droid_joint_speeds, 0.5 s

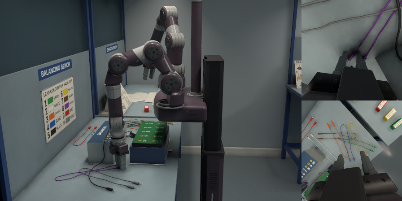R joints 60 -5 19 124 13 29 -35, 242 -451 330, 21 -14 -97, -57 -82 -1, 50. L joints 10 28 68 87 91 2 -60, 298 222 14, -4 -4 -100, 65 -76 0, 30. Torso joints 848. Base. Camera -23 1633 696, 12 -96 -24, -99 -12 -2

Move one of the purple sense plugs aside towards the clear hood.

[0.00, 0.00, 0.00, 0.00, 0.00, 0.00, 0.00, 0.47, 0.01, -0.05, 0.07, -0.03, 0.00, 0.00, -0.01, 1.00, 0.000, 0.000, 0.000, 0.000]
